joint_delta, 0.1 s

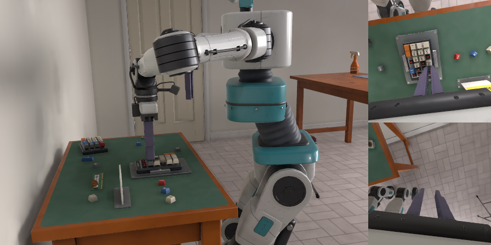R joints 101 91 -99 123 -89 92 -143, 327 -411 912, 0 0 -100, -9 -100 0, 33. L joints 87 61 -100 126 82 -81 -95, 356 242 838, 0 0 -100, -33 94 0, 8. Torso joints 335. Base. Camera 71 1297 1181, 16 -96 -22, -99 -16 -4

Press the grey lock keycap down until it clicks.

L500500500500500500500493 B500500500
